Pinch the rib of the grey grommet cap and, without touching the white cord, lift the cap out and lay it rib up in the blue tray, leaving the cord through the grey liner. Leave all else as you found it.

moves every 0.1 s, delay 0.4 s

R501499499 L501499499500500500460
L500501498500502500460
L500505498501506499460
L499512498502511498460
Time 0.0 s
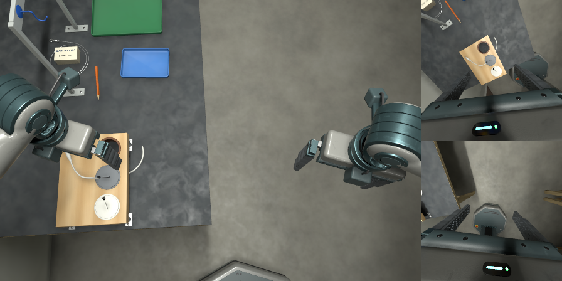C574 R564677284500600500596500473128e638623243 L438677292500600500596500473128e396625219

L498518498502517498460
R500499498 L497522497503521497471
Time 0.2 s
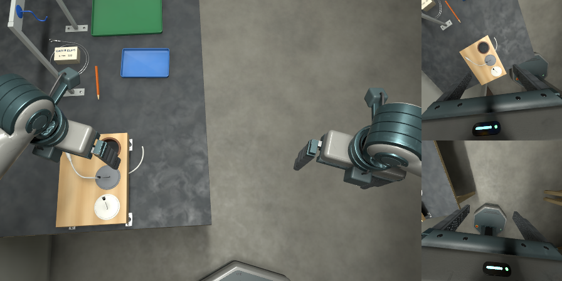C574 R564677284500600500596500473128e638623243 L438677292500600500596500473107e396625219

L497524497503523497500
L497525497503524497500
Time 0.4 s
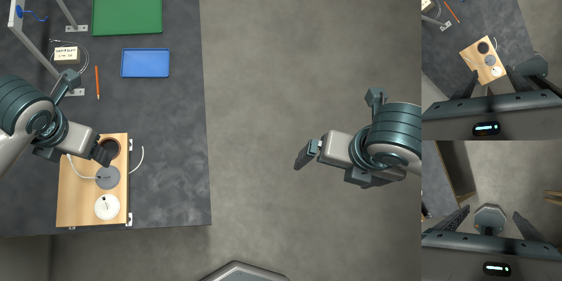C574 R564677284500600500596500473128e638623243 L437679292501600500595499468053e395627219

L497526497503524497500
L497526497503524497500
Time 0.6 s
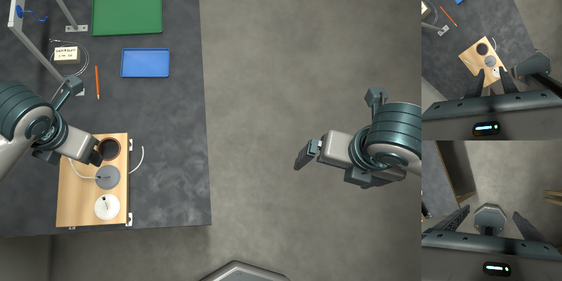C574 R564677284500600500596500473128e638623243 L437681292502600501592499461028e394630219

L498526497502524496500
L498526497503523497500e491544503
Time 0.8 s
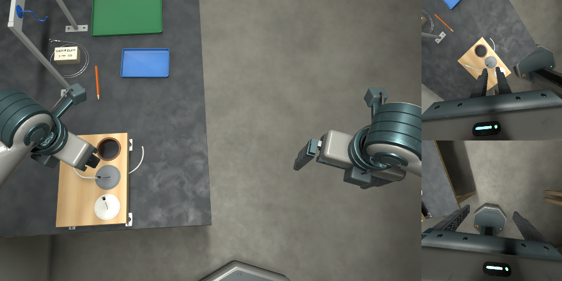C574 R564677284500600500596500473128e638623243 L436686292505600503585497447024e390639219

L498526497503523497500e493543503
L499525497503523497500e494532498
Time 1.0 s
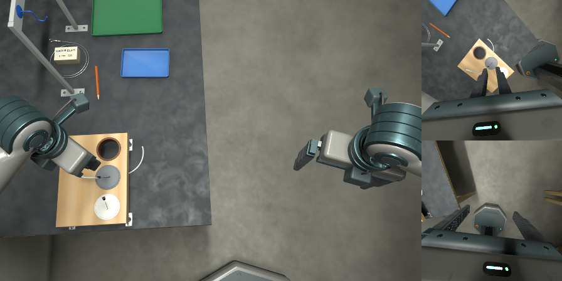C574 R564677284500600500596500473128e638623243 L436689292506600504579497439024e389642219

L499524497503523497500e495514491
L499524497502523497500
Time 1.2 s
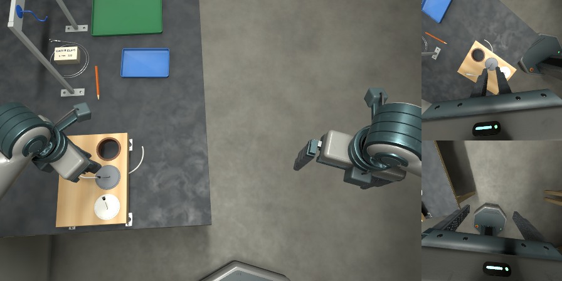C574 R564677284500600500596500473128e638623243 L435693291509599504570496429024e387650220

L499525496502523497500
L499526496503523497500
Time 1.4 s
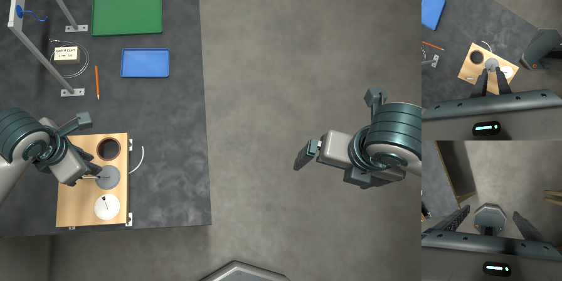C574 R564677284500600500596500473128e638623243 L435698291511599504561497421024e385658220

L499526497503523497500
L500524497503522497500
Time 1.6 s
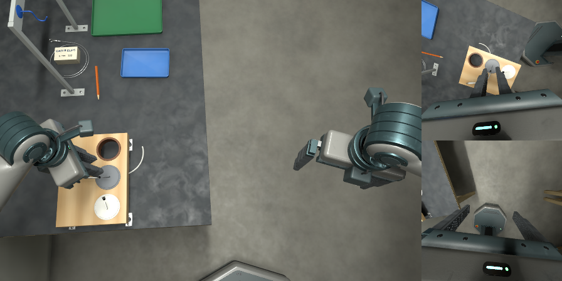C574 R564677284500600500596500473128e638623243 L435702291514599504550497414024e384662220

L500521498503520497500
L501517498503517497500
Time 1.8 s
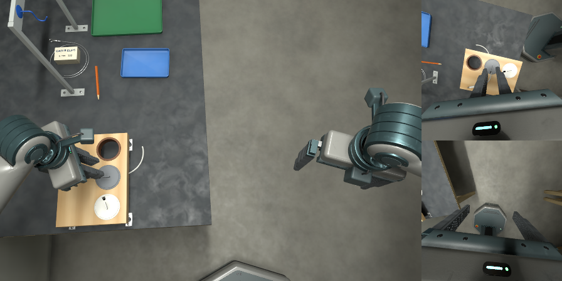C574 R564676283500600500596500473128e638623243 L435706291516599503539497408024e384660217

L501513499502513498500
L501509498501509499500
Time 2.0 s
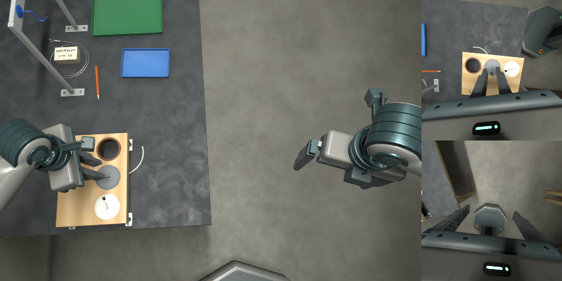C574 R564676284500600500596500473128e638623243 L435711291518598502524498403024e384658214

hold
hold
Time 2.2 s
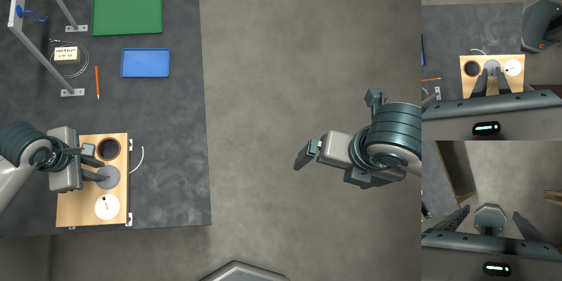C574 R564677284500600500596500473128e638623243 L435714290520598502514499401024e383657213

hold
hold
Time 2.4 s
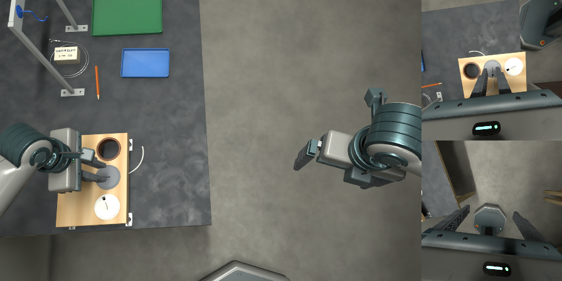C574 R564677284500600500596500473128e638623243 L435716290521598502509500400024e383657213

hold
hold
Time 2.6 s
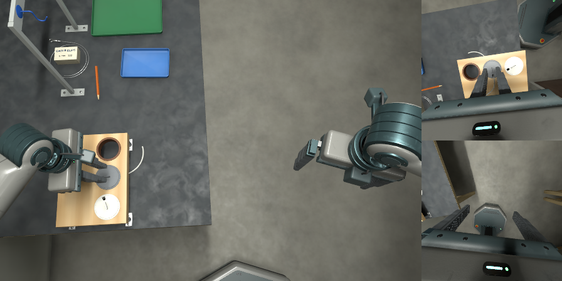C574 R564677284500600500596500473128e638623243 L435717290521598501506500400024e383658213

hold
L501498498
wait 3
L502508498
L503517499501500499500
L503524499
L501524499
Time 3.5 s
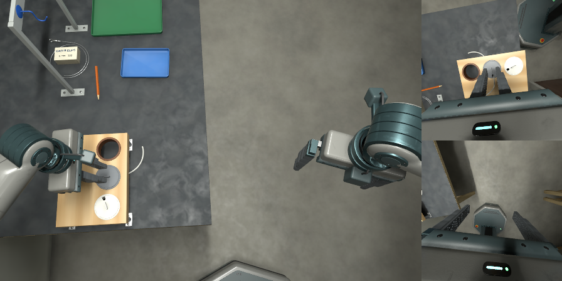C574 R564677284500600500596500473128e638623243 L435717290521598501506500400024e383657213

L500519498
L500513498
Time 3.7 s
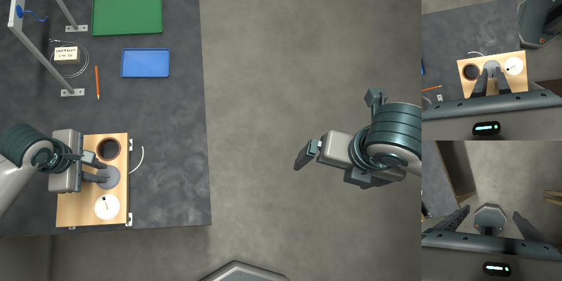C574 R564677284500600500596500473128e638623243 L435717290521598501506500400024e383657213

hold
hold
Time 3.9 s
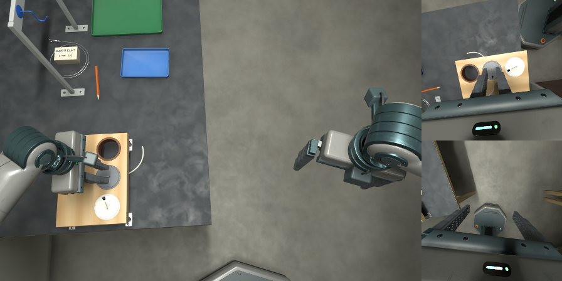C574 R564677284500600500596500473128e638623243 L435721290522598501506500400024e383657212

L501500499
L501499499500500500476
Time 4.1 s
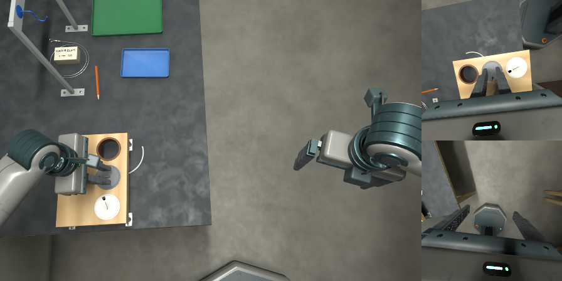C574 R564677284500600500596500473128e638623243 L435725290522597502506500400024e383657212

hold
hold
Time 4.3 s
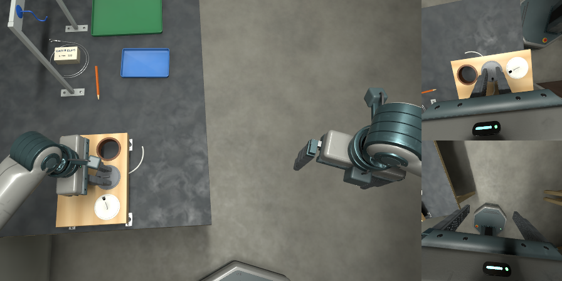C574 R564677284500600500596500473128e638623243 L435726290522597502506500400024e383657212

hold
L500499499
hold
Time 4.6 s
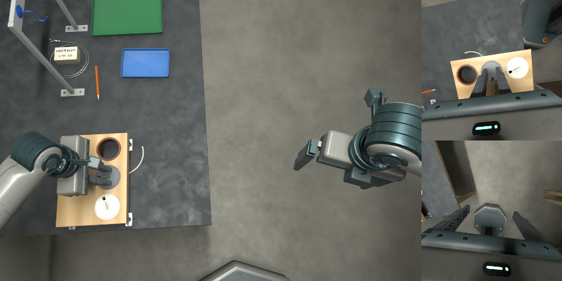C574 R564677284500600500596500473128e638623243 L435727290522597502506500400024e383657212

hold
hold
hold
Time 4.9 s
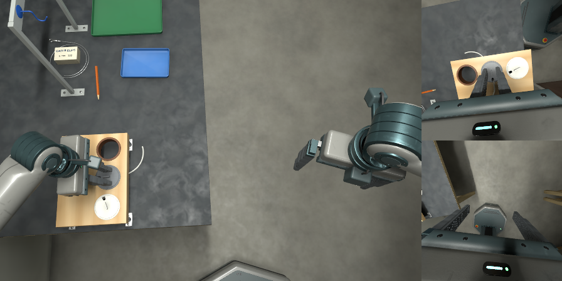C574 R564677284500600500596500473128e638623243 L435727290522597502506500400016e383657212

hold
L500495499500498501500
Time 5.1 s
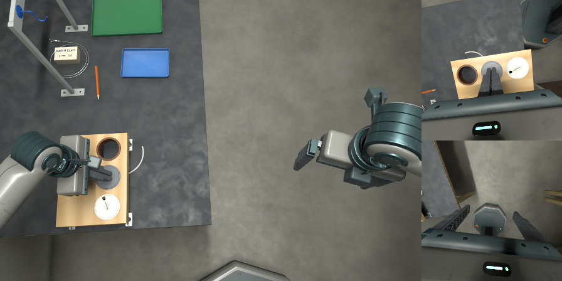C574 R564677284500600500596500473128e638623243 L435727290523597502506500400002e383657212

L501491499500496501500
L505485499500492501500
L509480499500489501500
L513473501500485501500
L515468504500481500500
